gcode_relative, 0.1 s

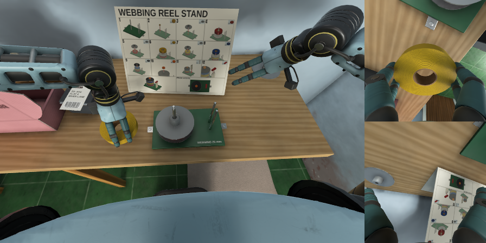R 495 -287 953, 50 16 -85, -30 95 0, 112, tips 18 -94 113, 19 94 113, -19 95 113, -19 -93 114. L 363 181 880, -6 16 -99, -94 -34 0, 105, tips 19 59 131, 19 -61 131, -19 -60 132, -19 61 132. Base. Camera 119 -6 1305, 49 -4 -87, -9 -100 0

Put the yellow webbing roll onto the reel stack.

T1 G91 G1 X0.1 Y-0.4 Z-0.2
T2 G91 G1 X2.5 Y-17.6 Z16.2 A0.0 B0.0 C0.0 S89.6
